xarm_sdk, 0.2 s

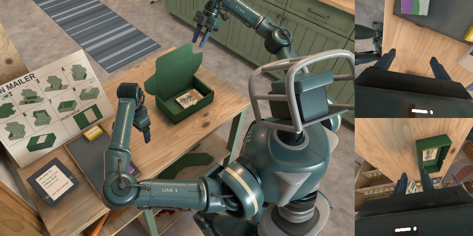R 594 -165 1065, 0 50 -86, -100 0 0, 36. L 439 279 963, 1 -1 -100, 100 10 1, 91. Base. Camera -111 542 1761, 49 -40 -77, -65 -76 -2
right.set_servo_cartesian([593.6, -165.4, 1064.8, -179.9, 30.2, -89.7])
right.set_gripper_position(276)
left.set_servo_cartesian([439.4, 278.7, 963.3, 179.4, 0.6, 95.5])
left.set_gripper_position(699)
base.move(0.0, 0.0, 0.0)

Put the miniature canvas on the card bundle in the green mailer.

right.set_servo_cartesian([593.6, -165.3, 1065.0, -179.8, 30.1, -89.8])
left.set_servo_cartesian([416.8, 338.9, 960.6, 179.6, 0.4, 98.5])
